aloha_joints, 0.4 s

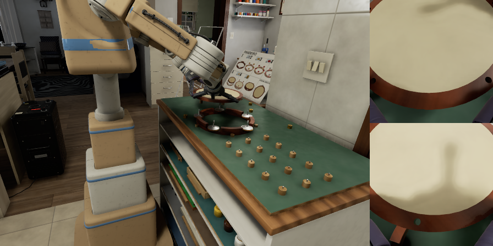R joints 55 34 -82 88 -24 -15 155, 494 -78 961, 46 61 -65, 80 -60 0, 126, tips 0 -102 126, 0 103 128. L joints 61 28 -89 80 -23 -5 154, 502 48 961, 38 -66 -64, -87 -49 0, 126, tips 0 102 126, 0 -102 128. Torso joints 643. Base. Camera -50 -989 1290, 36 84 -40, 93 -38 3
[1.068, 0.491, -1.557, 1.388, -0.402, -0.089, 2.696, 1.00, 0.000, 0.102, 0.126, 0.000, -0.102, 0.128, 0.953, 0.592, -1.427, 1.541, -0.413, -0.256, 2.697, 1.00, 0.000, -0.102, 0.126, 0.000, 0.103, 0.128, 0.643, 0.000, 0.000, 0.000]

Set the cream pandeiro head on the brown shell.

[1.084, 0.253, -1.585, 1.263, -0.430, -0.095, 2.685, 1.00, 0.000, 0.101, 0.126, 0.000, -0.095, 0.133, 0.853, 0.876, -1.415, 1.784, -0.316, -0.280, 2.690, 1.00, 0.000, -0.101, 0.127, 0.000, 0.097, 0.132, 0.643, 0.000, 0.000, -0.001]
